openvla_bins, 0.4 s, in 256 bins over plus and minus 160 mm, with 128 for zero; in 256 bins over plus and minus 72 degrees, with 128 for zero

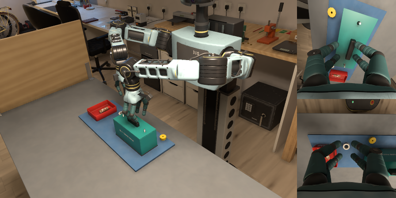R -115 -30 1229, 8 84 53, 65 36 -67, 22, tips 19 -19 131, 19 19 131, -19 19 131, -19 -19 131. L -50 68 1030, 8 84 54, -59 48 -65, 35, tips 19 26 131, 19 -25 131, -19 -25 131, -19 25 131. Base. Camera 753, -8 -84 -53

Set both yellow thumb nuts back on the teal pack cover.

163 163 86 128 128 128 50 128 128 128 128 128 128 128 128 128 128 128 128 177 128 123 121 62 86 82 128 128 128 128 128 129 128 128 128 128 127 128 128 128 128
